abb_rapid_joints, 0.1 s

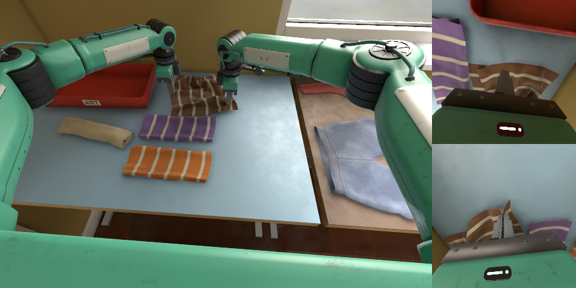R joints 89 6 -105 58 -83 76 -38, 714 -1 42, 1 0 -100, -100 0 -1, 2. L joints 85 27 -96 62 90 -81 -55, 747 218 49, 0 0 -100, 100 0 0, 0. Torso joints 554. Base. Head 4 54. Camera 130 6 575, 58 4 -81, 7 -100 0
T_ROB_R: MoveAbsJ [88.7,5.8,-105.4,58.3,-83.5,75.9,-38.0], vmax, fine, tool0;
T_ROB_R: g_MoveTo 2.2;
T_ROB_L: MoveAbsJ [85.0,26.9,-95.6,62.2,89.5,-81.0,-54.5], vmax, fine, tool0;
T_ROB_L: g_MoveTo 0.0;
Set_torso [554.0];
Set_base [0.0,0.0,0.0];
Set_head [4.1,54.0];

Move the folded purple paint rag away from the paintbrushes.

T_ROB_R: g_MoveTo 3.0;
T_ROB_L: MoveAbsJ [85.4,29.3,-95.4,67.9,89.1,-81.6,-51.2], vmax, fine, tool0;
T_ROB_L: g_MoveTo 3.3;
Set_base [0.0,-0.1,0.0];
